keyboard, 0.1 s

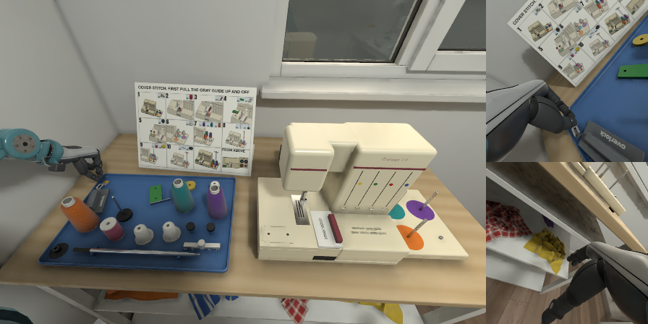R 432 655 20, 0 100 0, 38 0 93, 96, tips 15 -12 123, 21 106 124, 4 106 125. L -454 462 451, 1 100 -1, -24 -1 -97, 0, tips 15 -40 124, 17 -51 125, 6 -44 71. Base. Head 22 42. Camera 1333, 0 67 75, 100 0 0

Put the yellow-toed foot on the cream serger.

L> a8 f6 w3 q1
